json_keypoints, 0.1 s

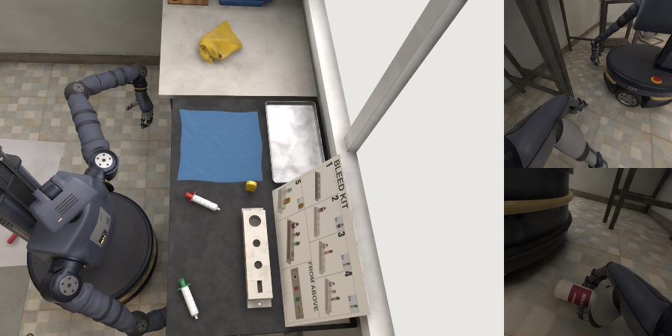R 403 -65 43, -42 -6 -91, -13 99 0, 30, tips 15 22 124, 24 67 125, 7 67 126, -10 40 59, -21 39 54. L 56 602 394, -41 -32 -85, -78 60 15, 96, tips 15 12 123, 21 -106 124, 4 -106 125, -13 -107 122, -28 -104 102. Base. Camera 578 -375 1995, 4 45 -89, 99 13 11
{"right": {"points": [453.1, -58.3, 151.9, 406.0, -90.1, 43.4, 399.4, -40.8, 43.2], "thumb": [15.3, 22.4, 124.1], "index": [23.8, 67.4, 125.4], "middle": [6.8, 67.0, 125.6], "ring": [-9.7, 39.6, 59.4], "little": [-21.2, 39.4, 53.8]}, "left": {"points": [105.9, 640.5, 496.0, 10.9, 637.1, 402.6, 101.6, 567.0, 384.8], "thumb": [15.1, 12.0, 123.1], "index": [21.1, -105.7, 124.2], "middle": [4.0, -106.2, 125.3], "ring": [-12.5, -106.9, 121.5], "little": [-28.1, -104.4, 102.2]}, "base": [0.0, 0.0, 0.000]}

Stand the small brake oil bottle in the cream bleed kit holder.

{"right": {"points": [437.8, -65.2, 167.3, 399.1, -88.8, 54.8, 394.5, -53.9, 54.5], "thumb": [17.1, 42.5, 118.8], "index": [22.8, 56.0, 122.5], "middle": [6.3, 56.7, 122.1], "ring": [-9.8, 40.6, 57.2], "little": [-21.1, 40.4, 52.5]}, "left": {"points": [106.1, 640.5, 496.3, 11.0, 637.1, 402.9, 101.8, 567.1, 385.1]}}
